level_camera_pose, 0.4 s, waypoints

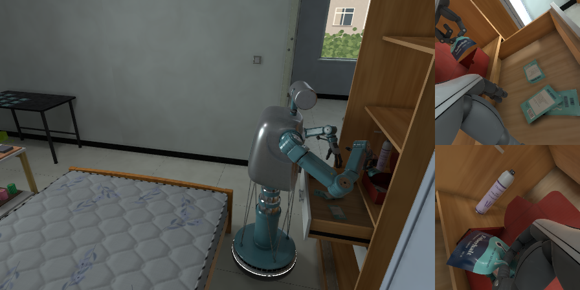R 884 811 1375, 15 99 5, 91 -16 39, 0, tips 17 31 106, 20 47 106, 7 45 63. L 792 917 1645, 0 100 0, -26 0 97, 96, tips 15 12 123, 21 -106 124, 4 -106 125. Base. Camera 1118, 1 44 90, 100 -1 0
R721703594515599505591484539000t500500500i500500500m500500500 L698729661500600500474500597096t500500500i500500500m500500500 B500500500

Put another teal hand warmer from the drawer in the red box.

R741703590517599501598483510000t500501499i501496498
